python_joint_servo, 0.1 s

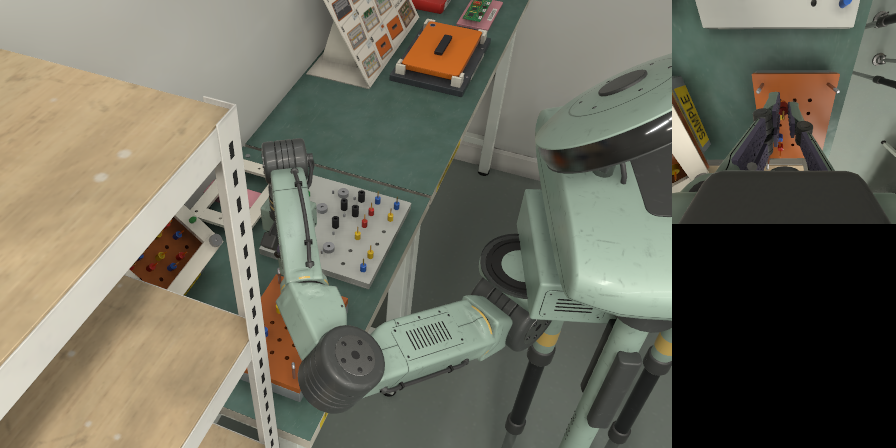R joints -45 106 69 116 -114 -100 33, 607 -117 116, 0 -1 -100, -94 33 0, 10. Torso joints 569. Base. Camera 451 755 1094, 6 -71 -71, -100 -8 0
arm.servo_j([-0.780, 1.851, 1.212, 2.016, -1.991, -1.753, 0.576])
arm.gripper.move(0.010)
torso.move(0.569)
base.move(0.000, 0.000, 0.000)

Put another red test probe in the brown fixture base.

arm.servo_j([-0.810, 1.816, 1.253, 2.028, -1.938, -1.735, 0.616])
arm.gripper.move(0.000)
